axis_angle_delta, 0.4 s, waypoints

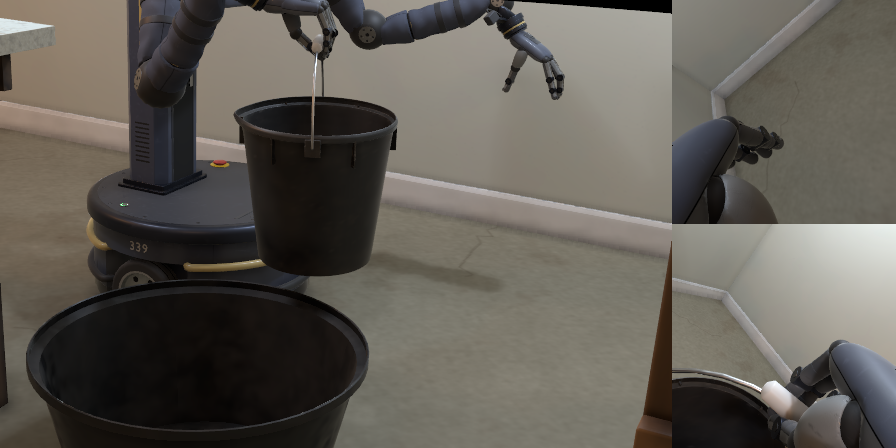R 465 -348 686, 32 23 -92, 76 52 39, 0, tips 16 45 122, 20 53 124, 5 43 120, -11 44 119, -27 52 108. L 635 408 513, 0 0 -100, -100 0 0, 96, tips 15 12 123, 21 -106 124, 4 -106 125, -13 -107 122, -28 -104 102. Camera 1278 -1957 1007, -41 85 -33, 89 45 5

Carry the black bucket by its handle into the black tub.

right position: 0.1 -16.3 -0.8; rotation: -0.01 0.00 -1.00 26.9; thumb: -0.1 2.5 -1.3; index: -0.1 -2.3 -1.2; middle: -0.1 -0.4 -0.2; ring: 0.0 0.0 0.0; little: 0.1 -0.2 -0.1
left position: 0.0 0.0 0.0
